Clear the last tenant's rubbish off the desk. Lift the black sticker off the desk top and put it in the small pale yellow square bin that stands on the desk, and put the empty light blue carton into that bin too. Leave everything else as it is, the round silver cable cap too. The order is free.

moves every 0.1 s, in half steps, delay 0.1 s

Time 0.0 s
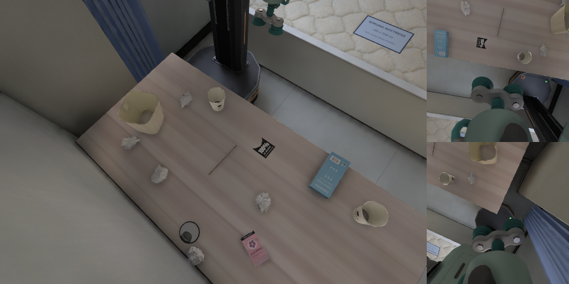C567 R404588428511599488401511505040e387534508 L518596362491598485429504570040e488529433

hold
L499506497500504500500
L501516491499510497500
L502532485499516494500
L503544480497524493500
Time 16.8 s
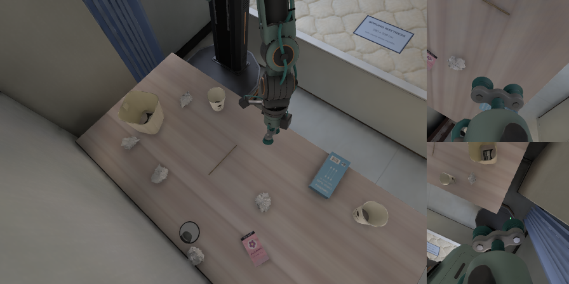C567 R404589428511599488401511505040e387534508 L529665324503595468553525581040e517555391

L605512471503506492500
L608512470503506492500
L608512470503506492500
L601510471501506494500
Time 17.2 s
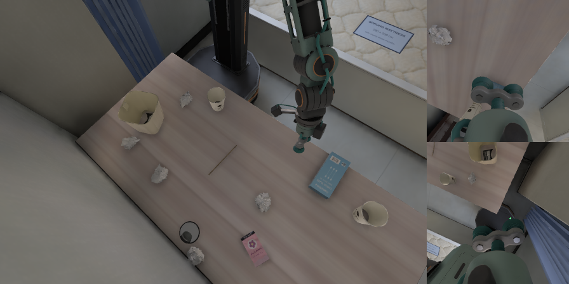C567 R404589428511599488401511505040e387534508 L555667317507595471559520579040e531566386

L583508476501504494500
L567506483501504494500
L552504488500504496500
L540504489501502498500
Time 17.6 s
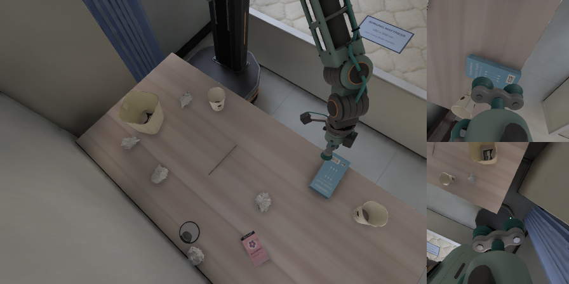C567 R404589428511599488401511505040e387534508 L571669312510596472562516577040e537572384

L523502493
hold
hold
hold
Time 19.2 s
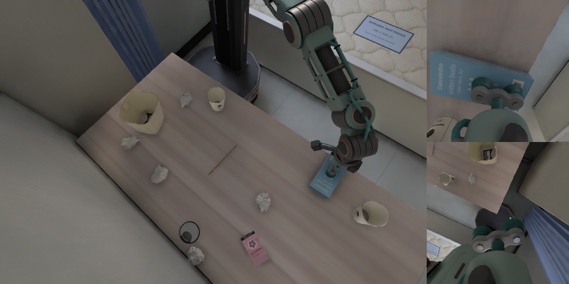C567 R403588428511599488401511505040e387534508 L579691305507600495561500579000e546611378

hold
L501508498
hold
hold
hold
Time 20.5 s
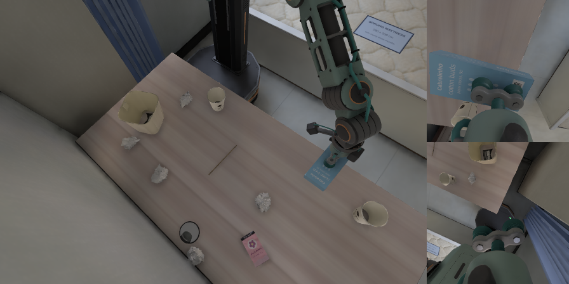C567 R404588428511599488401511505040e387534508 L570666307511599491569499573000e541584380

L430438522495528485500
L421458524493530484500
L421476524494532482500
L422486522494534482500
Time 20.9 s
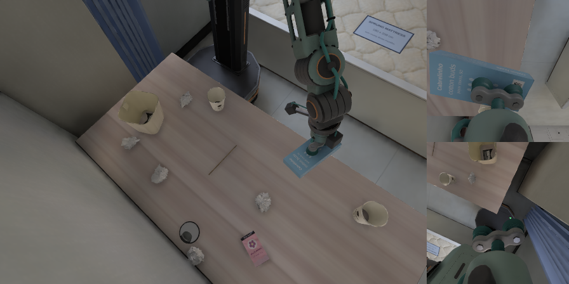C567 R404588428511599488401511505040e387534508 L552654313521596482584492554000e524561387

L422492522494534482500
L424494521493532484500
L424494521493532484500
L424492521494532482500
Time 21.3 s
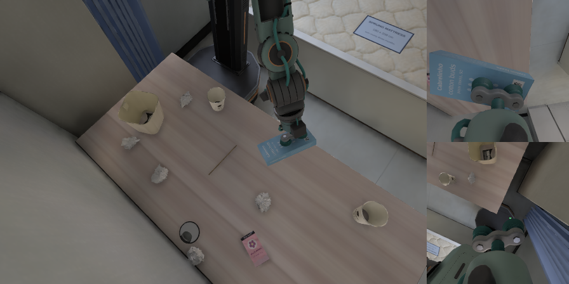C567 R403588428511599488401511505040e387534508 L535651318528592471593482533000e509553392

L424494521494532482500
L425494519493532484500
L426496517493534484500
L430498518496534483500
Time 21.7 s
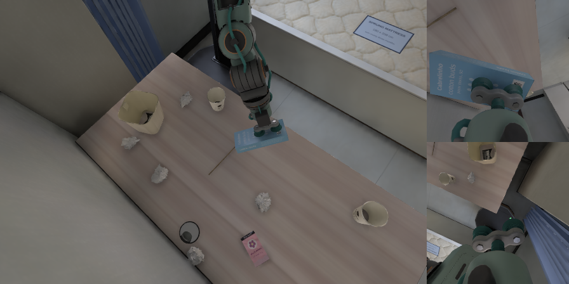C567 R403588429511599488401512505040e389534506 L517648324531586459595471511000e494550398

L428500517496532483500
L429500515493532484500
L429500515493534484500
L429500515493534484500
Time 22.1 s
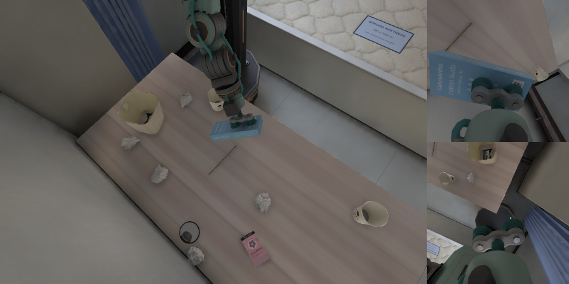C567 R403588429511599488401512505040e391534504 L501647329531579447590458490000e481549404

L426498517493532484500
L425496519493532484500e427486575
L424496521494534482500e434486576
L422494520494534482500
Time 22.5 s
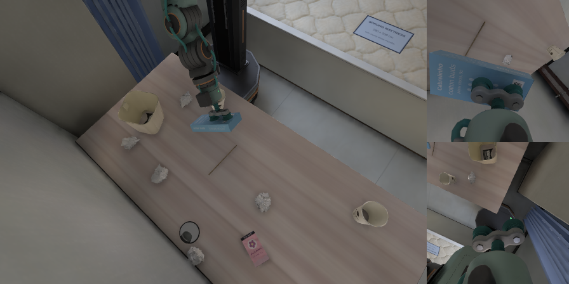C567 R404589428511599488401511505040e392534503 L484645333526573437579446471000e470549412

L422492520493532484500e434492579
L421492521493532484500e454488570
L421492521492534483500e473484559
L421492521492534483500e481484549
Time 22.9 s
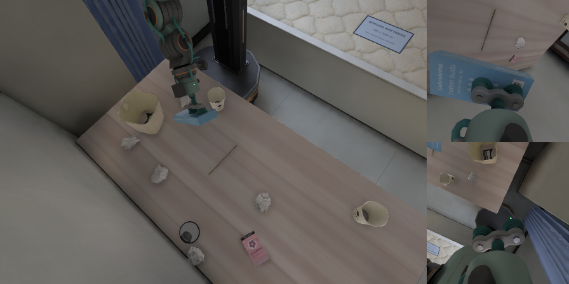C567 R404589428511599488401511505040e391534504 L467643338518566427562435456000e463548420

L422492520494532482500e484488542
L419492520494534482500e482490541
L421492521493534484500e476494542
L420492523493534484500e481496535
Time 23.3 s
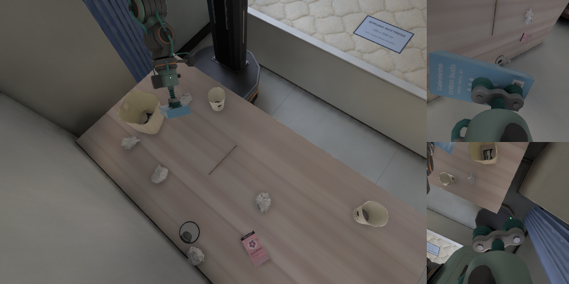C567 R404588428510599488401511505040e390534505 L450641343508561421541426447000e462546423

L417492524492534483500e488498523
L416490525492532483500e485502521
L414488524492532483500e486502515
L413486526493534481500e484504514
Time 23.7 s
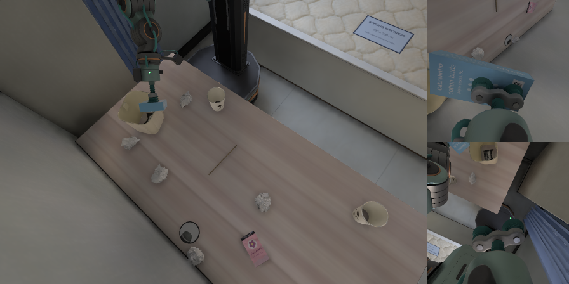C567 R405589427510599489401511505040e389534506 L436640347497557418521420444000e461546425

L417488528492534483500e485504512
L423490525493532484500e493506500
L443494516496524488500e498506496
L458496507496520491500
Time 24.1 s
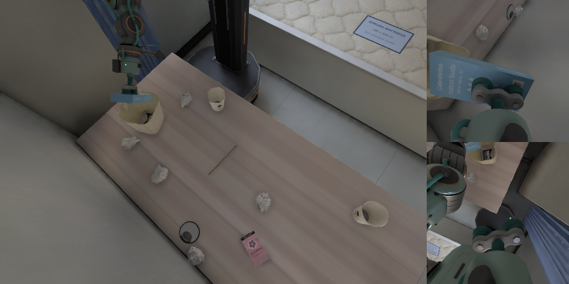C567 R403588429511599488401512505040e387534508 L417637353484554417496416446000e459547427

L466498505497516493500
L469498509497514493500e497502498
L481498507e504502490
L494498501
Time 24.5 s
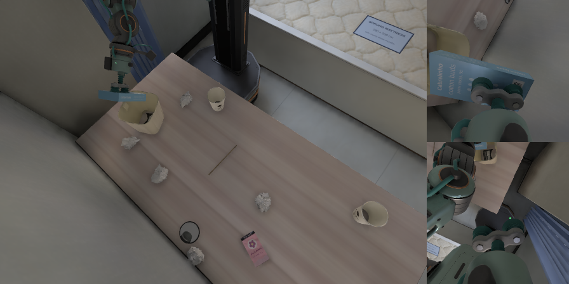C567 R403588428511599488401511505040e387534508 L411636355479553418487415449000e458548427

hold
hold
hold
hold
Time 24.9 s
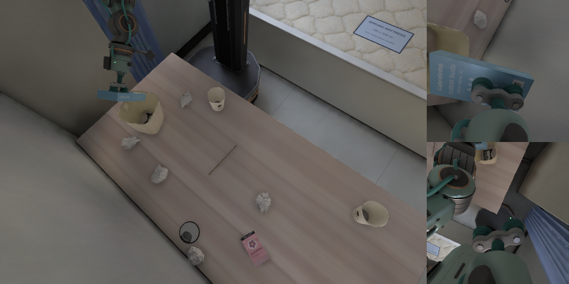C567 R404588428511599488401511505040e387534508 L411636355478553418487415449000e458548427

L499516497
L500534496
L500554496
L500568496e477546465
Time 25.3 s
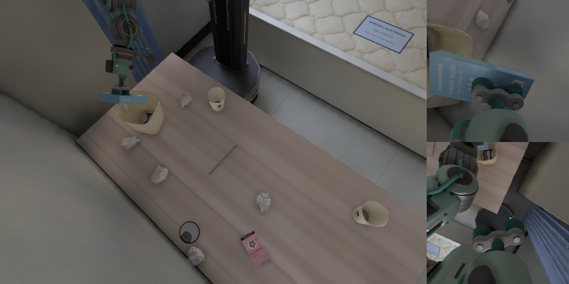C567 R404588428511599488401511505040e387534508 L411641354478553418487415449000e456550426

L500578496e481556451
L500580496e477560457
L500572496e474554474
L499560497e477548484
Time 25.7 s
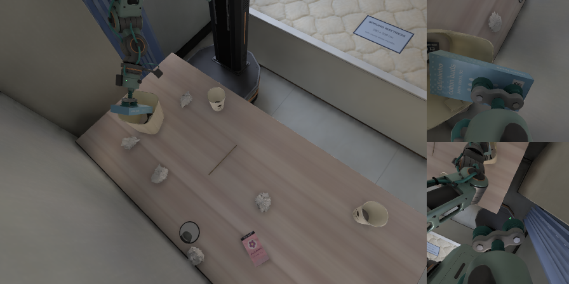C567 R404588428511599488401511505040e387534508 L411659353479553418487415449000e450564417

L498544499
L500534500
L500526500
L500522500
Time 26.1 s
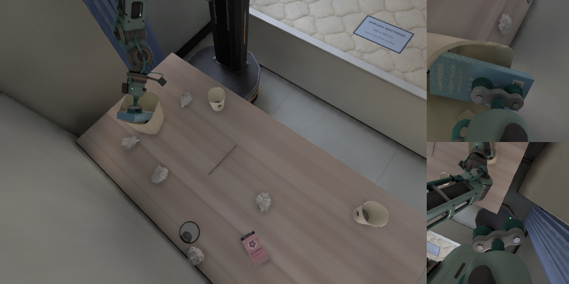C567 R404588428511599488401511505040e387534508 L411667353478553418487415449000e447571415

L501512498
hold
hold
hold
L500500500500500500530
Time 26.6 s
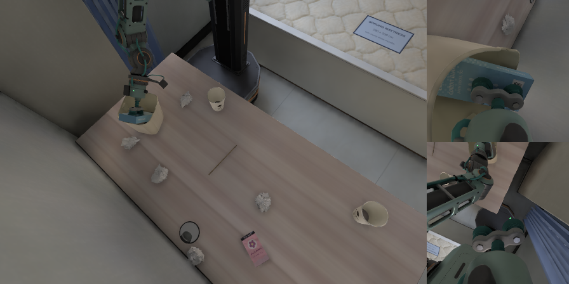C567 R404588428511599488401511505040e387534508 L411669353478553418487415449000e447572415

hold
hold
hold
hold
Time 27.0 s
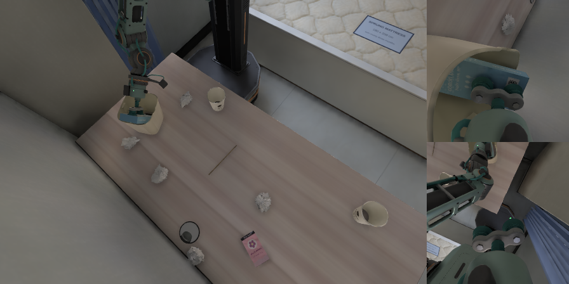C567 R404589428511599488401511505040e387534508 L411669353478553418487415449040e447572415

hold
L501492503
L502478508
L505460515503500499500
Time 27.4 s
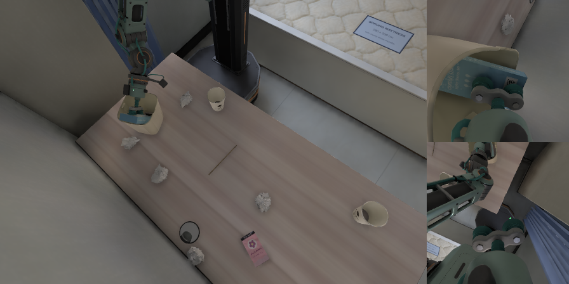C567 R404589428511599488401511505040e387534508 L411668354478553418487415449040e447571415

L509444520507500497500
L515438526515500495500
L519438526525500494500
L522440525530500493500
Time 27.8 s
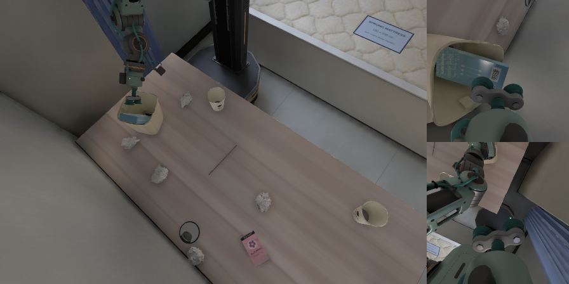C567 R404589428511599488401511505040e387534508 L414654359480562424484421440040e456556418

L523444524533500492500
L520450522531500491500e574448492
L516458519526500493500e559462492
L512470515519500495500e542474498
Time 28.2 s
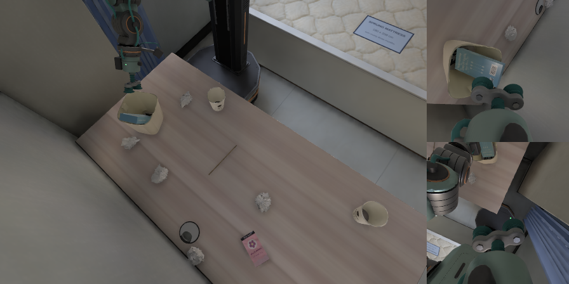C567 R404588428511599488401511505040e387534508 L418645363484576437481435426040e468546418

L508480510514500497500
L504488505508500498500
hold
hold
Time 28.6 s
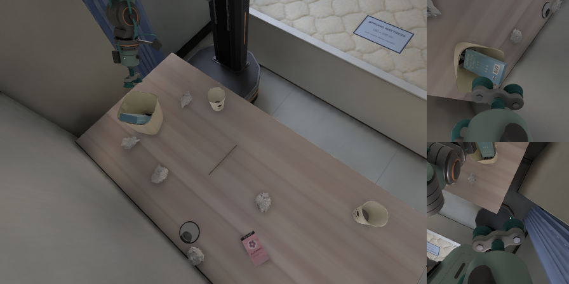C567 R404589428511599488401511505040e387534508 L420641365485582444479442421040e474542418

hold
hold
hold
hold
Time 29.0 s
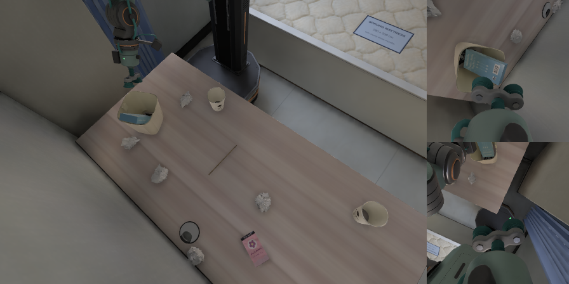C567 R404589428511599488401511505040e387534508 L419641365485582444479442421040e474542418

hold
hold
hold
hold
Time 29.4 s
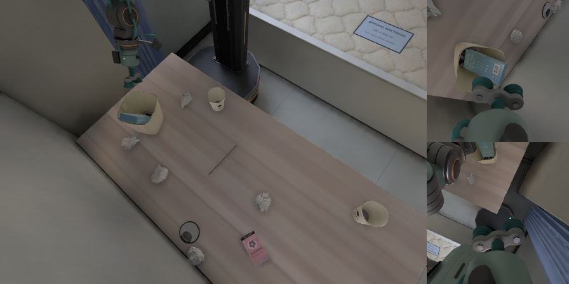C567 R404589428511599488401511505040e387534508 L420641365485582444479442421040e474542418

done
